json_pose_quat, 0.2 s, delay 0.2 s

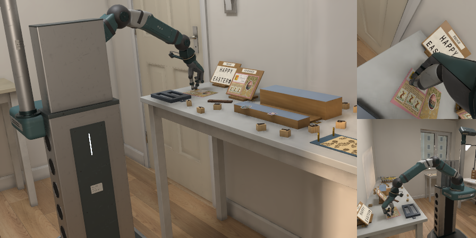R 137 -675 820, -2 20 -98, 9 -98 -20, 0, tips 15 36 125, 16 56 125, 6 44 74. Base. Camera -1608 520 1283, 81 -51 -28, -55 -83 -8
{"arm": {"position": [0.137, -0.675, 0.820], "rotation": [0.102, -0.994, -0.045, 0.004], "gripper": 0.000, "thumb": [0.015, 0.036, 0.125], "index": [0.016, 0.056, 0.125], "middle": [0.006, 0.044, 0.074]}, "base": [0.000, 0.000, 0.000]}

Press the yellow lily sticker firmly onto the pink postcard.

{"arm": {"position": [0.134, -0.650, 0.868], "rotation": [0.001, -0.999, -0.045, -0.001], "gripper": 0.025, "thumb": [0.015, 0.019, 0.125], "index": [0.015, 0.075, 0.125]}}
